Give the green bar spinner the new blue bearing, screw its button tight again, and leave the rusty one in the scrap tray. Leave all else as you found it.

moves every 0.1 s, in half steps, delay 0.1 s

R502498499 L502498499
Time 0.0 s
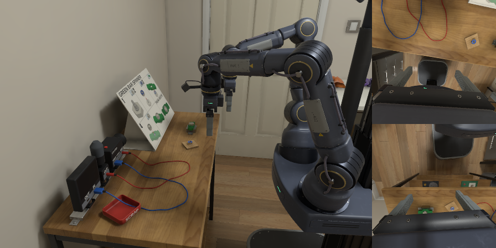C526 R549617537500600500490500401110e625537544 L522611472500600500510500599110e577540417

B503498494
B509492480
B517484462
B523477447
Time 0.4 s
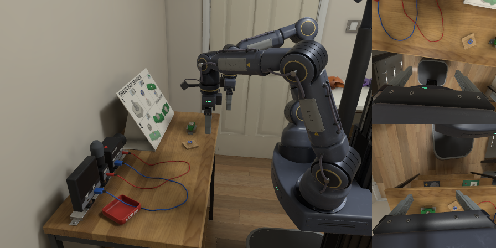C526 R550616544500600500484500401110e626537548 L520611480500600500516500599110e572540424

B527473438
B527473437
B524477446
B518483459
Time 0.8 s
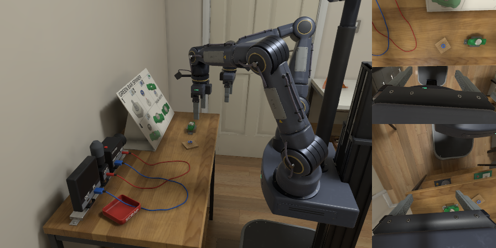C526 R555617568500600500469500405110e630537558 L515611509500600499530500595110e559540441

R502498495 L502498495 B510491478
hold
hold
hold
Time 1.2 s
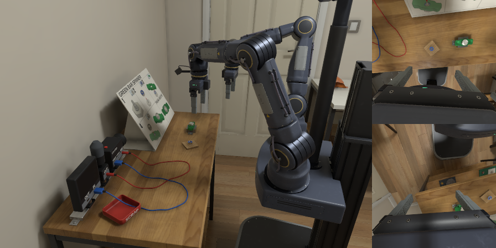C526 R558616575500600500464500407110e633537563 L515611519500600500536500593110e554540452

hold
hold
hold
R492502494500520500460 L492514484500500500460
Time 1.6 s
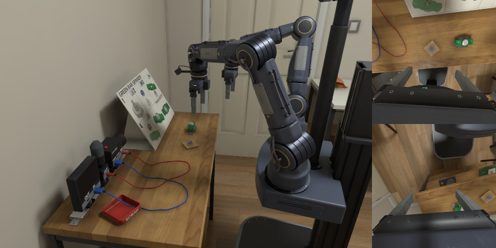C526 R558617575500600500464500407110e632537563 L515611519500600500536500593110e554540452

R480506490500544500460 L482534468500500500460
R462512483500572500460 L471558447500500500460
R453514480501592502500 L462572435
R448516478501602502460 L461576431502500499460
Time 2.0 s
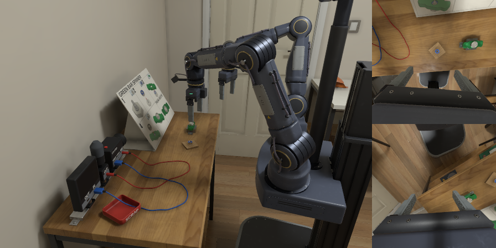C526 R552619573500600500432500426087e628537564 L510620512500600499536500593099e552541450

R448516478500606500464 L465572436502500499460
R448516478500608500500 L474554450501500502467
R448518478500608500500 L482536468
R450516477501606502500 L493514486
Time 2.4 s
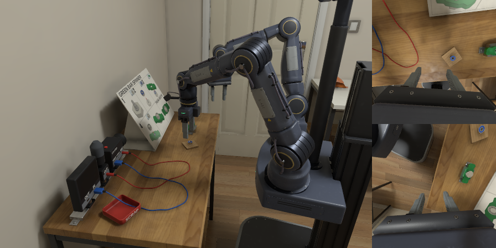C526 R541622569501600500400501492044e617538566 L503633500500600500536500593057e549542445

R448518478501610502500
R446518479501608502500
R448516480500606500500
R452516479501606502500
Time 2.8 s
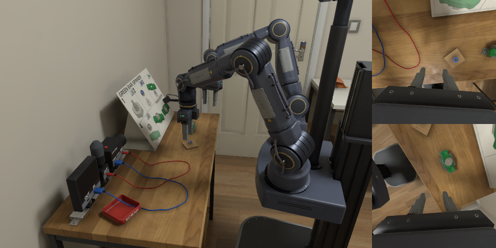C526 R528627564501600500430500571044e602540563 L502634499500600500536500593044e548542445

R457514481501602502500
R468512486501582502500
R478510491500558500500
R483510493500544500500e476504479
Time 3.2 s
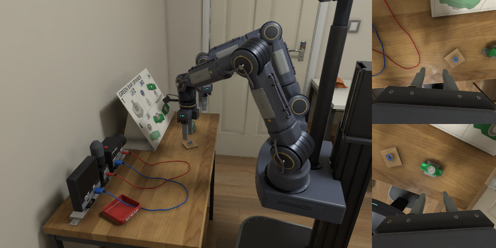C526 R521629561500600500481500598044e594541559 L502634499500600500536500593044e548542445

R485510493500540500500e473498446
R482512490500540500500e463496411
R471520485501544502500e446508381
R462528483501548502500e430528367
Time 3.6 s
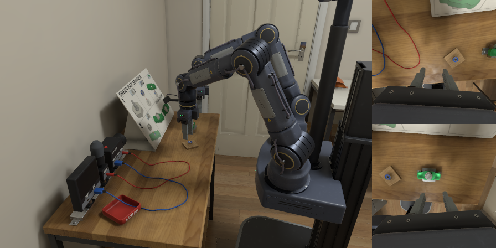C526 R517632560501600500507500600044e589541549 L502634499500600500536500593044e548542445

R459532485500552500500e419552359
R463526490500546500500e427564375
R471522491501538502500e438568395 L502500499
R485512495501522502500e463548437
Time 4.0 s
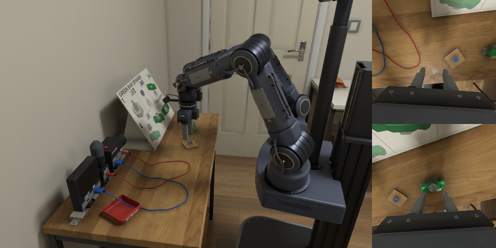C526 R509639557500600500543500590044e571553517 L502635499500600500536500593044e548542445

hold
R503500501500502500500
hold
R503500501
hold
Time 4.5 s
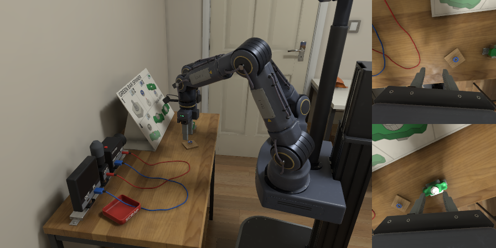C526 R508639556500600500546500589044e569556514 L502635499500600500536500593044e548542445

hold
R504498501 L503496501
hold
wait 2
R503512501500500500494e490512491
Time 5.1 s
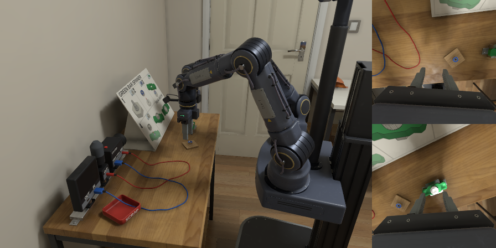C526 R508639557500600500546500589044e569556514 L502634499500600500536500593044e549542445

R503526503e483522481
R503534501e481524483 L502500499
R503534501
R503528501
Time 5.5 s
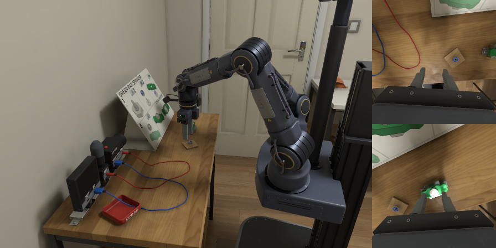C526 R508646557500600500546500589038e566560511 L502634499500600500536500593044e548542445

R503520501
R502510499501500502500
hold
hold
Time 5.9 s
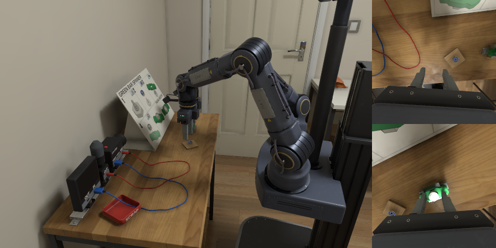C526 R508649557500600500546500589038e565561511 L502634499500600500536500593044e548542445

R502498499500500500462
hold
hold
hold
hold
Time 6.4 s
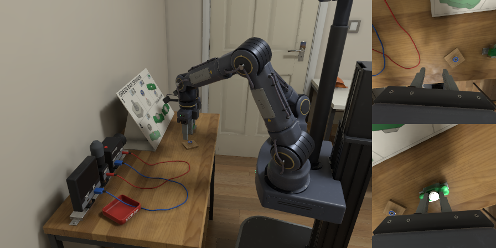C526 R508648557500600500546500589025e565561511 L502634499500600500536500593044e548542445

hold
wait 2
R503500501500452500500
R503500501500402500500
R503500501500378500500
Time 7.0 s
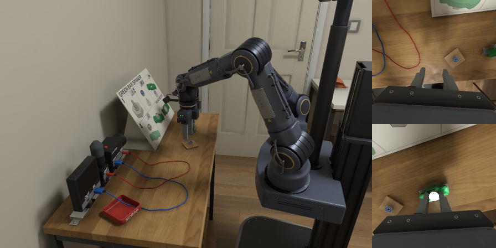C526 R508648557500600500515500599025e566558514 L502634499500600500536500593044e548542445

R503500501500376500500
R502500499500378500500
R502500499500376500500
R502500499499378498500
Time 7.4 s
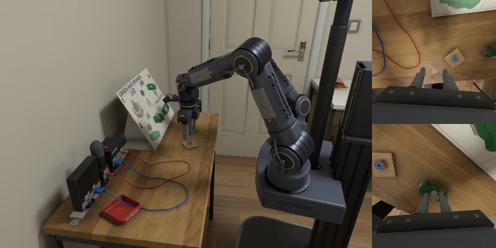C526 R508648557500600501442499581025e569554521 L502634499500600500536500593044e548542445

R502500499499376498500e509488544
R504500499500378500500
R504500499500376500500
R504500499499374498500
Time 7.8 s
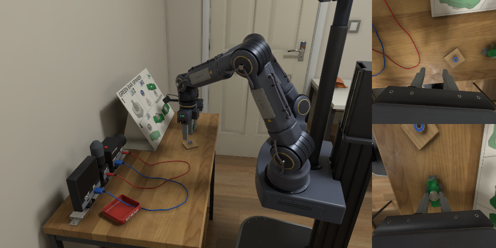C526 R508648557499600501400499507025e571551530 L502634499500600500536500593044e548542445

R504500499499376498500
R504500499499374498500
R504500499499376498500
R504500499499378498500e502502537
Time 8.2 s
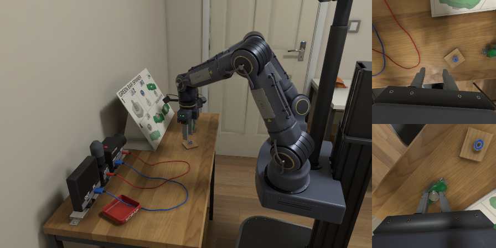C526 R508648557499600501440500420025e574549543 L502634499500600500536500593044e549542445

R504500499499378498500
R504500501499378498500
R504500501499376498500
R504500501500378500500
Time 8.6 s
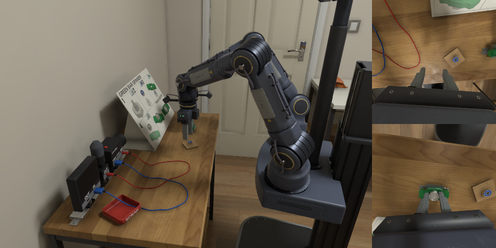C526 R508648557500600500524500403025e575549551 L502634499500600500536500593044e549542445

R504500501502378499500
R504500501502376499500
R504500501501378497500
R504500501499378498500
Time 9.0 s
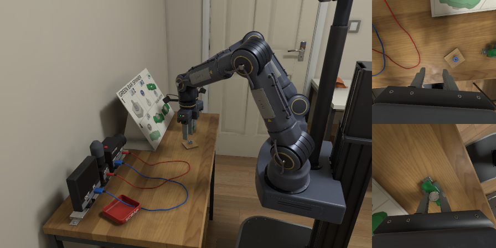C526 R508648557500600500590500456025e577551558 L502634499500600500536500593044e549542445

R504500501500376500500
R503500501500378500500e501510527
R503500501502378499500
R503500501502378499500
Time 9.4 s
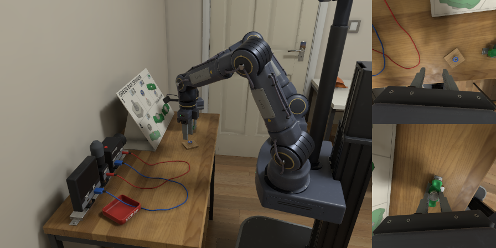C526 R508648557500600500595500531025e577552563 L503634499500600500536500593044e549542445

R503500501500374500500
R503500501500376500500
R503500501500384500510
R503500501500426500509
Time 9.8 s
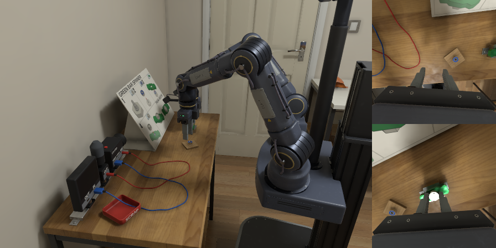C526 R508648557500600500528500596025e578556571 L502634499500600500536500593044e548542445

R502500499500470500500
hold
R501498497
hold
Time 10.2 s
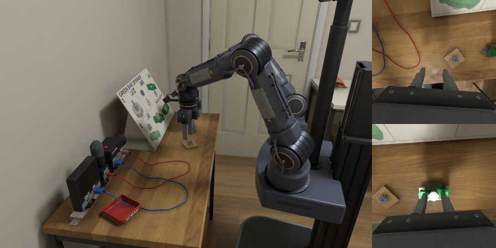C526 R508648557500600500515500599034e578556572 L502634499500600500536500593044e548542445

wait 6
R501498497
hold
hold
hold
R502498499500548500500
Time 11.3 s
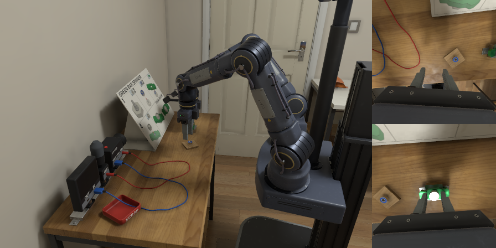C526 R508648557500600500515500599034e578556572 L502634499500600500536500593044e548542445

R502498499500598500500
R500498500500622500500
R500498500500622500500
R502498499500624500500
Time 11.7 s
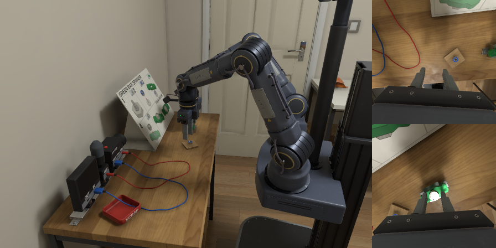C526 R508648557500600500573500569034e577554567 L502634499500600500536500593044e548542445

R502498499500622500500e496486463
R502498499500624500500
R501498497500624500500
R502500499500624500500
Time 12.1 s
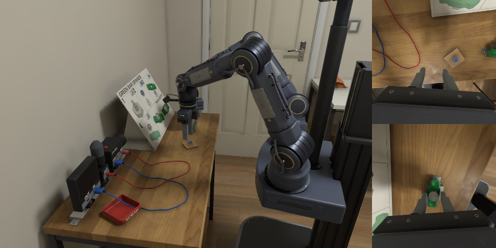C526 R508648557500600500600500500034e577551561 L502634499500600500536500593044e548542445

R502500499500622500500
R502498499500624500500
R502498499500622500500
R502498499500622500500
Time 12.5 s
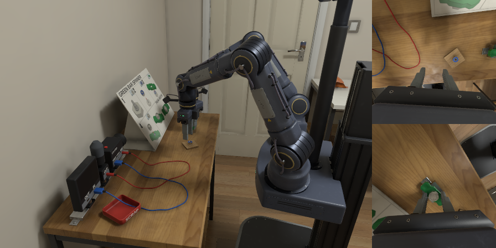C526 R508648557500600500554500416034e576549553 L502634499500600500536500593044e548542445

R502500499500626500500
R502500499500624500500e490500453
R502500499500624500500
R502498499500624500500
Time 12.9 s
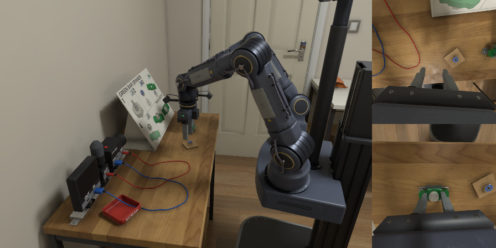C526 R508648557500600500469500405034e574549544 L502634499500600500536500593044e549542445

R502498499500622500500
R502498499500622500500
R502498499500624500500
R502498499500626500500
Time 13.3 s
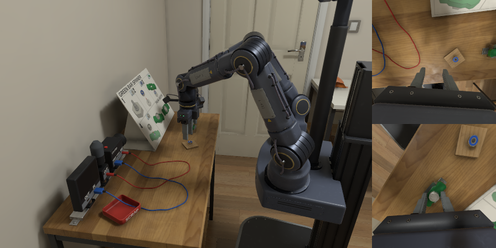C526 R508648557500600500407500462034e573550536 L502634499500600500536500593044e549542445

R502498499500624500500
R500500500501622502500
R503500501501626502500
R503498501500624500500e484520448
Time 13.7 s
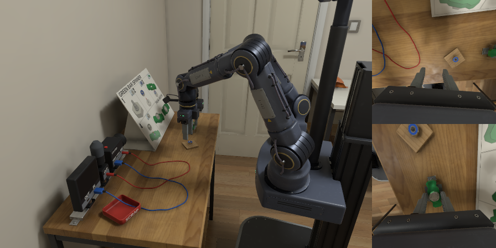C526 R508648557500600500408500538034e571551529 L502634499500600500536500593044e549542445

R502498499500622500500
R500500500500624500500
R502500499500626500500
R502498499500622500500
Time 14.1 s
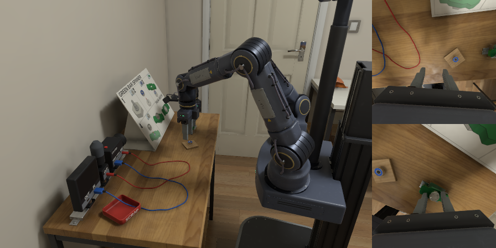C526 R508648557500600500482500598034e567557517 L502634499500600500536500593044e548542445

R502498499500614500466
R502500499501574502500
R503500501501530502500
hold
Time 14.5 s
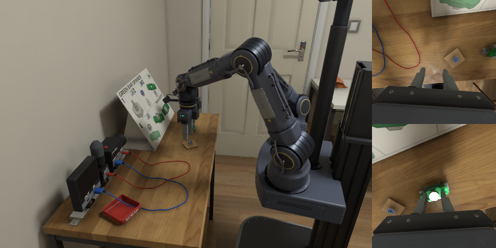C526 R508648557500600500546500589034e566560512 L502634499500600500536500593044e548542445

hold
hold
hold
hold
R502498499500452500500
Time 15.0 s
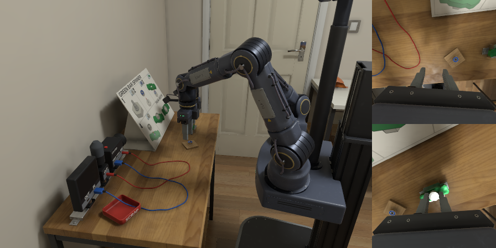C526 R508648557500600500546500589025e566560512 L502634499500600500536500593044e548542445

R502498499500402500500
R502498499500376500500e509478539
R502498499500378500500
R502498499500378500500
